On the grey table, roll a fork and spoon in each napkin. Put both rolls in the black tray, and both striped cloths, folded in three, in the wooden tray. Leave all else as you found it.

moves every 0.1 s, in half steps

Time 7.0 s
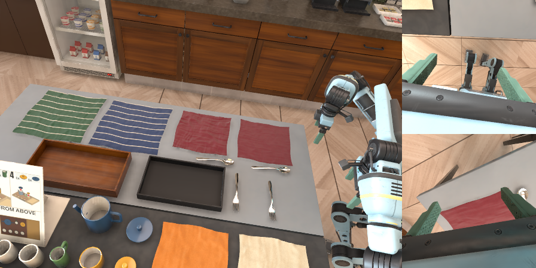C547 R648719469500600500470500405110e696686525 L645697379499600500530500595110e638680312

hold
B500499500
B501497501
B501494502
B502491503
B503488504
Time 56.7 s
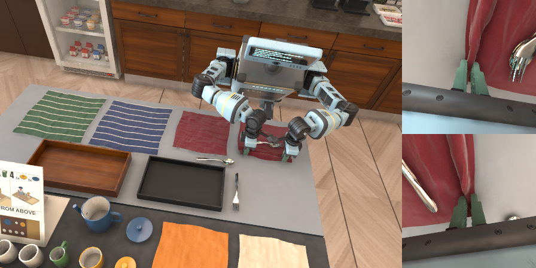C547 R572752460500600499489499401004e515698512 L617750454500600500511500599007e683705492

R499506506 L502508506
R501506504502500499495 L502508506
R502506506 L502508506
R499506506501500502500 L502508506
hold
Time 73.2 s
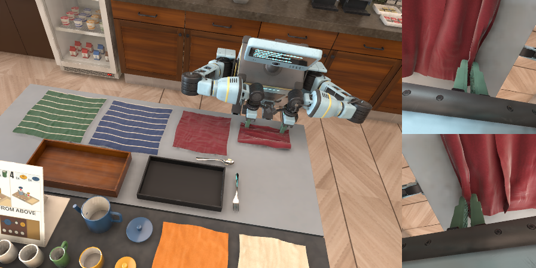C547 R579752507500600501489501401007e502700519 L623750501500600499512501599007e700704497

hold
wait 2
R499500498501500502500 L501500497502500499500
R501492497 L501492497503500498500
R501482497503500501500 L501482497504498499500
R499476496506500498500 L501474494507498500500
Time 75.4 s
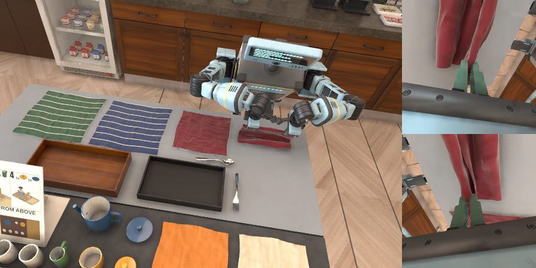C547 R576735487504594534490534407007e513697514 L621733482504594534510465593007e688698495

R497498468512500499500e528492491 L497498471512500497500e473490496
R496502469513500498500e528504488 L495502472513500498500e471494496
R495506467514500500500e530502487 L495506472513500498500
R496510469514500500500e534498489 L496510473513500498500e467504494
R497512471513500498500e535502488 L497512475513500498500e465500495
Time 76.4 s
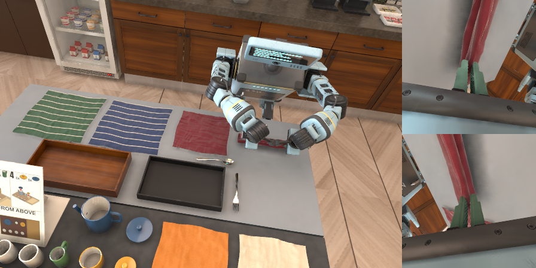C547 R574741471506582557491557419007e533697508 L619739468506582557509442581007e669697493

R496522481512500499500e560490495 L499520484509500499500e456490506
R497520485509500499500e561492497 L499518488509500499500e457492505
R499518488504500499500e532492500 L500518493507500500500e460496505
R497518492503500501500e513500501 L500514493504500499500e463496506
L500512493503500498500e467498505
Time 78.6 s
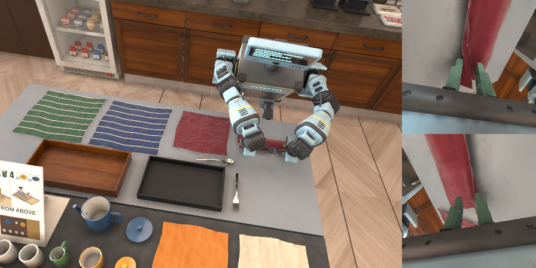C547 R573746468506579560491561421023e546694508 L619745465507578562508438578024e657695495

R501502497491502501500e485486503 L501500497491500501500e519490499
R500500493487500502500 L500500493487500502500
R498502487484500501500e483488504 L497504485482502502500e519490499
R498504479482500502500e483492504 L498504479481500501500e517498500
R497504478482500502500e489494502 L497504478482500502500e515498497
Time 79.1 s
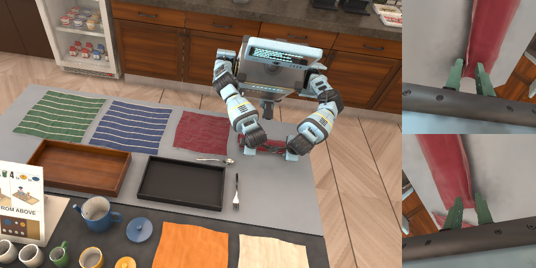C547 R573747465505586550490550414023e542691509 L618745462506586551509449585024e662693495

R499504477484500501497e494494502 L499504477482500502497e514502500
R499504477481500501497e485494503 L499502477479500502500
R497504478481500501500e481494504 L498504479481500504500
R496504481482500502500e481496504 L498504479482500502500e516494501
R498502479481500504500e481498504 L497502478481500501500e516498499
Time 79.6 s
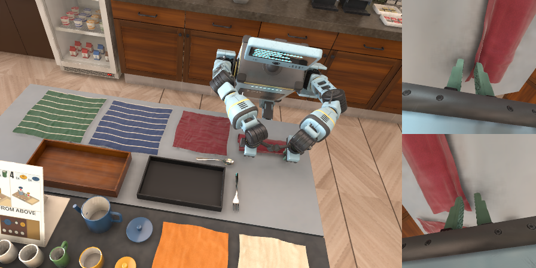C547 R572748459504594535489535407020e538689510 L618746456504594535510465593021e666691495

R497504478481500504500e479500502 L497504478481500501500
R497502478481500501503e478500503 L497502478482500502500
R499496477481500501500e485496503 L501496477482500502503
R500486478482500502505e489492505 L506488477482500502507
R501470477482500502500e498480508 L515474473482500502500
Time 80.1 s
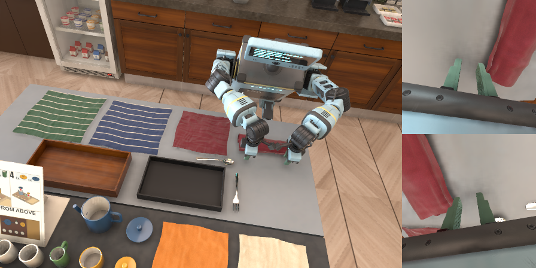C547 R572747453502598518489518402028e533688511 L618745449502598518511482598028e670689496

R503462479482500502505e501478509 L524464474482500502504e529482507
R508462487487500502500e497484507 L531464481484500501500e536486507
R511468498488500501505e493490505 L533468492488500501500e541486506
R516472506 L536470500493500500500e539488507
R522474514496500501505 L541472506496500501505e543492507
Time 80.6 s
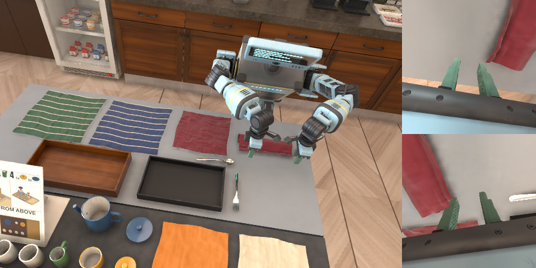C547 R574738450501600506488506401038e533684513 L626736446501600505511495599032e679685498

R527474522496500501500e494484509 L543474509496500501500e552500508
R531478527496500501505e489492505 L544476511496500501500e550504509
R531482527496500501500e489498502 L542480512e548502513
R532486529496500501504e492498503 L541482513496500501503
R530492530e493506500 L536486514e543500514
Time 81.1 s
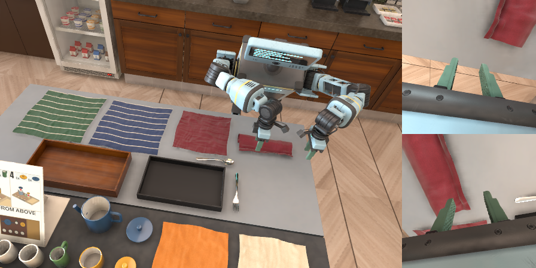C547 R583732457500600501489501401052e531681514 L638730449500600501511499599040e693684501

R529498529498500501500e495510496 L533488513e538512510
R529502529e499504498 L531490513
R531502532500500500505e503498501 L529492514
R531504535e501506497 L528492517
R531506535e501512494 L527494515500500500500
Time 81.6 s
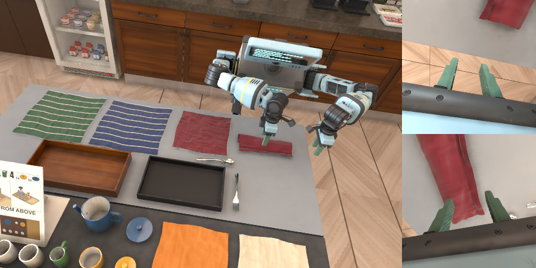C547 R591732466499600500489500401057e530683513 L647727453500600500511500599040e703685504

R530506533e502508496 L522494514
R528510530500500500503e502504499 L517498515
R520508523e503498501 L512498511
R513506515 L506500505
L504500502
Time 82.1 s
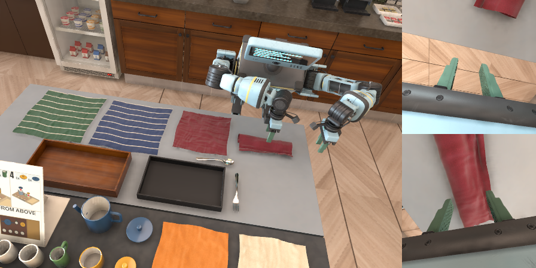C547 R597734473499600500488500401060e531683513 L651726456500600500511500599040e707685507

R501502502
L500500500
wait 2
R501504502
R501508504500500500505
R501514504
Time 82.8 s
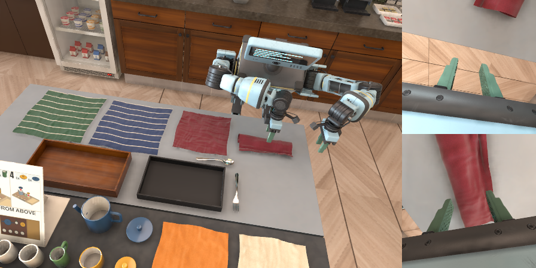C547 R598735474499600500489500401061e531684513 L651727456500600500511500599040e708685507

R500520507502500499509
R501526509
R501528509
R502528506
R501528504
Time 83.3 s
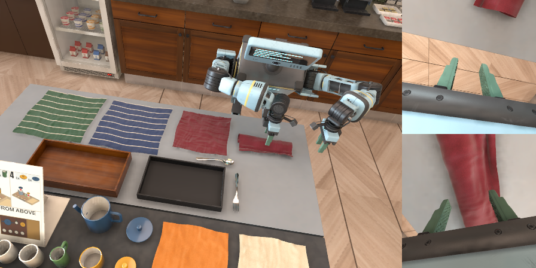C547 R598742476500600501489501401070e530687512 L651727456500600500511500599040e708685507

R499530503
R499528503
R501526502
R500524500499500498500
R500518500
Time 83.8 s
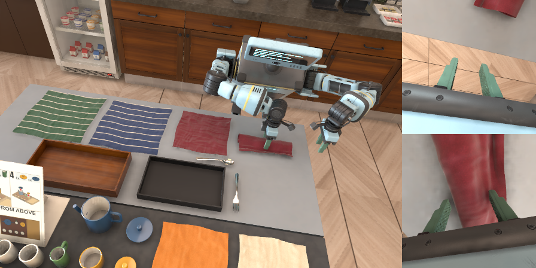C547 R598749477500600500489500401070e529690511 L651727456500600500511500599040e708685507

R500512500
hold
hold
hold
R500500500500498500493
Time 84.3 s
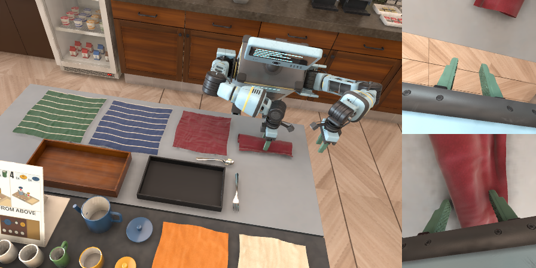C547 R598751477501600500489500401070e528691510 L651727456500600500511500599040e708685507

R500500500499498503500
hold
hold
hold
R500500500500500500493
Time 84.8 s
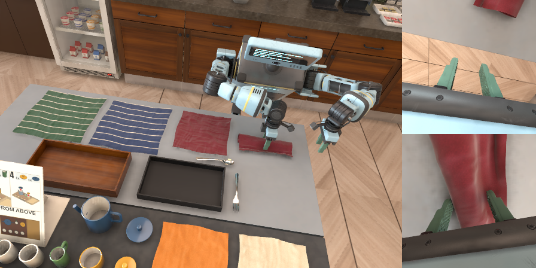C547 R598751477499600500489500401059e529691510 L651727456500600500511500599040e708685507

R500500500500500500493
R500500500500500500493
R500500500500500500493
hold
hold
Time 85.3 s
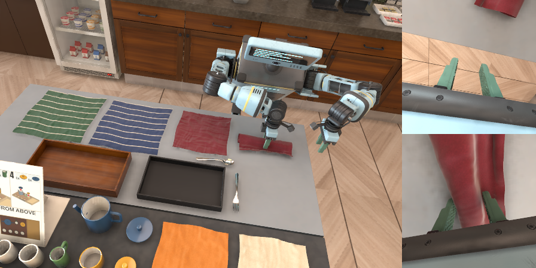C547 R598751477499600500489500401049e529691510 L651727456500600500511500599040e708685507

R500500500500500500493
hold
R500500500500500500497
hold
R500500500500500500493
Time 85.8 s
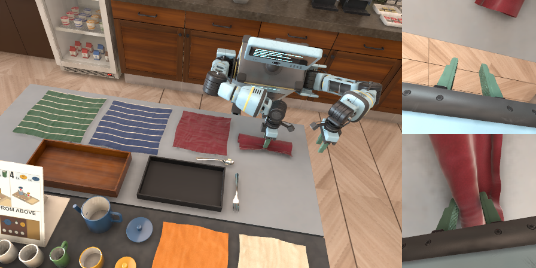C547 R598751477499600500489500401033e529691510 L651727456500600500511500599040e708685507

hold
R500500500500500500497
hold
R500500500500500500493
hold
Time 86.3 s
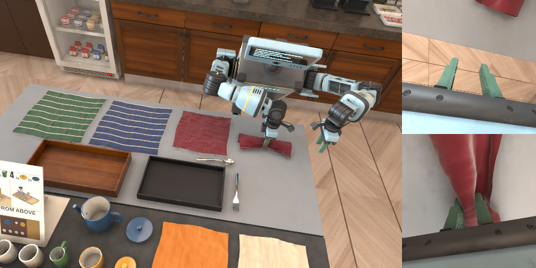C547 R598751477499600500489500401022e529691510 L651727456500600500511500599040e708685507

R500500500500500500497
hold
R500500500500500500493
hold
R500500500500500500495
hold
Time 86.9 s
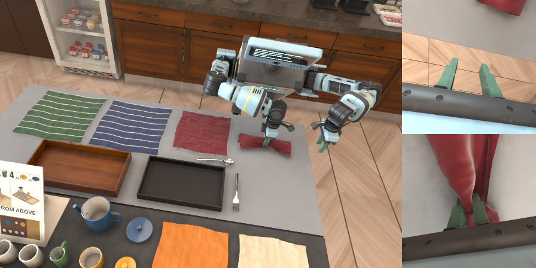C547 R598751477499600500489500401014e529691510 L651727456500600500511500599040e708685507

R500500500500500500494
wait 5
R500496500
R500492500
R500484500
R500476500501500497500
R500472500
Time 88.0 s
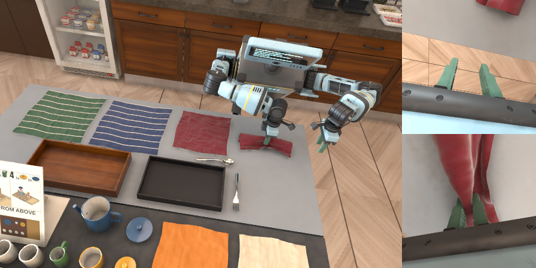C547 R598748477500600500489500401014e529690511 L651727456500600500511500599040e708685507

R499470498500502500500
R501470497e505482507
R499470496e506478508
R497470495e502486506
R494472495e496492505
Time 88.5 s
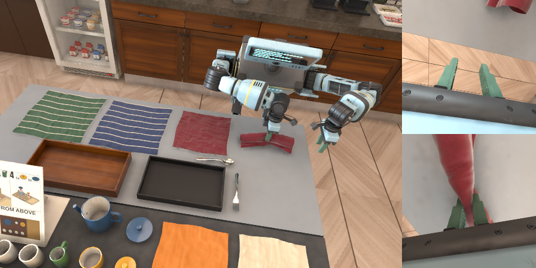C547 R598739476500600500489500401014e530685512 L651727456500600500511500599040e708685507

R490474492e498492504
R488474489e496492505
R488476489e496492505
R489478491e496492505
R490484492e499494503
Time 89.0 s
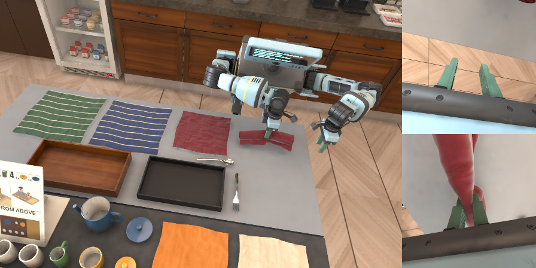C547 R595733473500600500489500401014e529683514 L651726456500600500511500599040e708685507

R494490495
hold
hold
R500500500
hold
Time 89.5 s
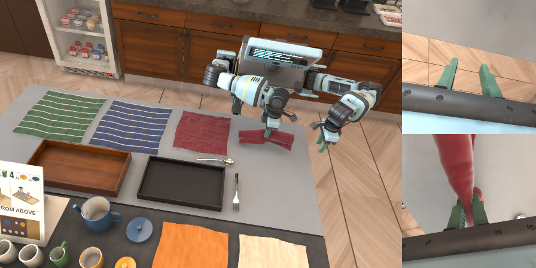C547 R594731472500600500489500401014e529683514 L651726456500600500511500599040e708685507

hold
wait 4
B501498500
B502497500
B503495500
B504494500
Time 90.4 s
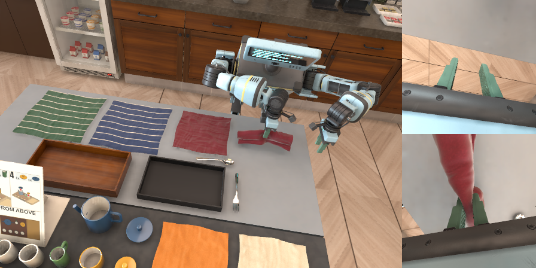C547 R592732472500600500489500401014e527683513 L649727455500600500511500599040e706685506

B505494500
B505493500
B505492500
B505492500
B506492499
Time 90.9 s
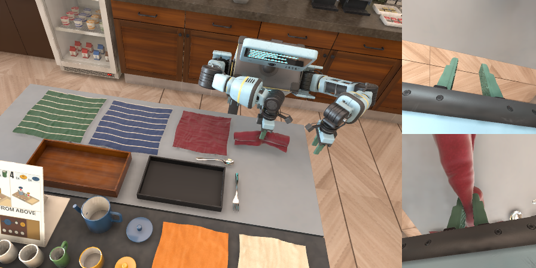C547 R588732469500600500489500401014e523683511 L645726453500600500511500599040e702685504

B506492499
B505492500
B505492500
B505493500
B504494500
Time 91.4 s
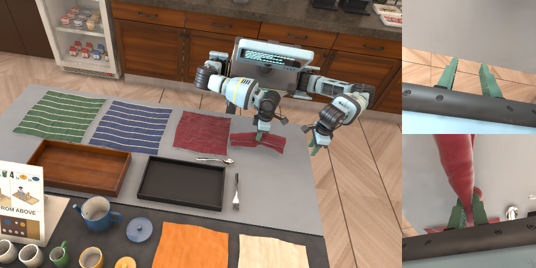C547 R583732467500600500488500401014e518683509 L640727450500600500511500599040e697685501

B504495500
B503496500
B502496500
hold
hold
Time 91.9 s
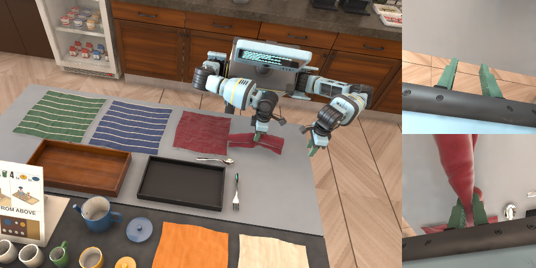C547 R581732466500600500488500401014e516683507 L638726449500600500511500599040e695685500

B501499500
hold
B502497500
B503495500
B504494500
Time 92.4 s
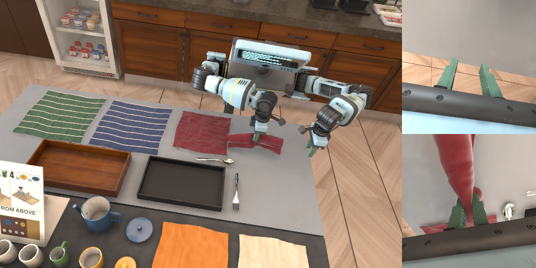C547 R579732465500600500488500401014e515683507 L637726448500600500511500599040e693685499

B505494499
B505493499
B505492500
B505492500
B506492500
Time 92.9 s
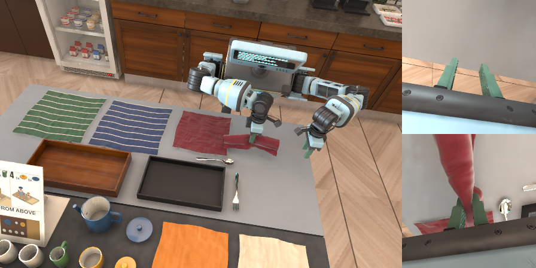C547 R575732463500600500488500401014e510683505 L632726446500600500511500599040e689685497

B506491500
B505491500
B505492500
B505493500
B504494500
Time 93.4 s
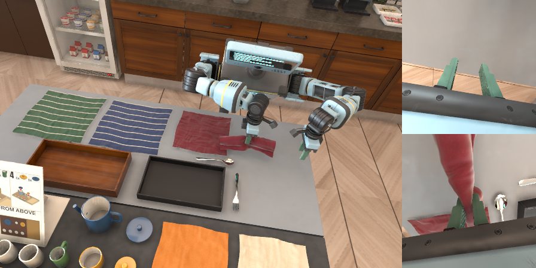C547 R570732460500600500488500401014e505683502 L627727444500600500511500599040e684685494

B504495500
B503496500
B502497500
hold
hold
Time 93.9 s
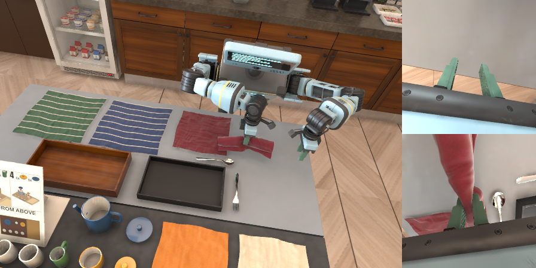C547 R568732459500600500488500401014e503683501 L625727443500600500511500599040e682685493

B501499500
B502498500
B502496499
B503495499
B504494500
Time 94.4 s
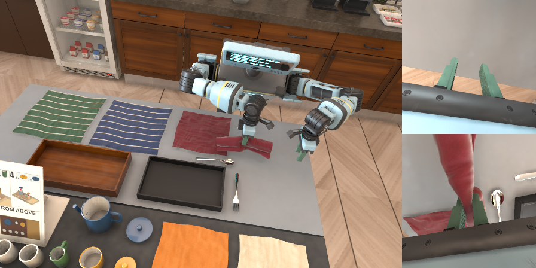C547 R566731458500600500488500401014e501683500 L623726442500600500511500599040e680685492

B504494500
B505493500
B505492500
B505492500
B506492500
